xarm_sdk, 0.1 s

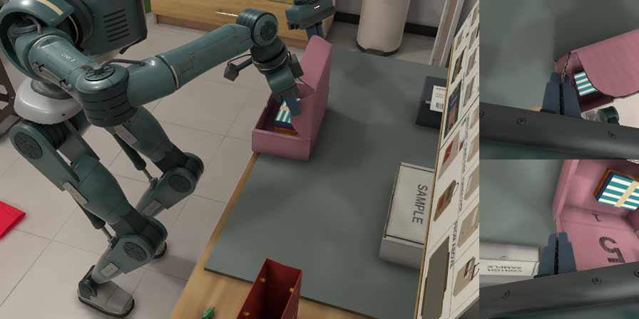R 553 -112 157, 35 19 -92, -49 87 -1, 2. L 550 121 157, 35 -18 -92, -48 -88 -1, 2. Base. Camera 754 -1030 851, -25 70 -67, 94 33 0
right.set_servo_cartesian([552.6, -111.6, 157.2, -179.6, 23.3, -150.5])
right.set_gripper_position(16)
left.set_servo_cartesian([550.0, 121.1, 156.6, -179.2, -23.1, -29.2])
left.set_gripper_position(18)
base.move(0.0, 0.0, 0.0)

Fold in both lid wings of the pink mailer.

right.set_servo_cartesian([540.0, -96.8, 151.7, -179.4, 28.4, -172.7])
right.set_gripper_position(1)
left.set_servo_cartesian([537.4, 104.7, 151.1, -179.2, -28.4, -7.2])
left.set_gripper_position(2)
base.move(0.0, -0.1, 0.0)
